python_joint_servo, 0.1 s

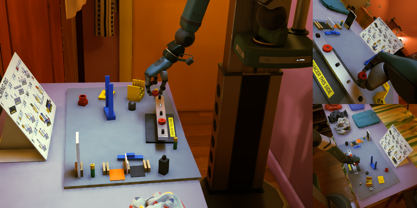R joints 79 32 130 -19 0, 168 -457 129, 0 0 -100, 20 -98 0, 14, tips 16 26 124, 15 65 125, 6 44 65. Torso joints 715. Base. Camera 1711 -646 885, -88 11 -46, 11 99 4
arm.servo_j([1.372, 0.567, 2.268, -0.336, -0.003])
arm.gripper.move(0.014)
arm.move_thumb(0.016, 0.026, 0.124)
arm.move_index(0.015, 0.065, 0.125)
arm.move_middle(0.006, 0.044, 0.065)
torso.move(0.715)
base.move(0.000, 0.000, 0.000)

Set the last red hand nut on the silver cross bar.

arm.servo_j([1.342, 0.584, 2.309, -0.396, -0.002])
arm.gripper.move(0.000)
arm.move_thumb(0.016, 0.031, 0.123)
arm.move_index(0.016, 0.060, 0.124)
arm.move_middle(0.006, 0.044, 0.064)
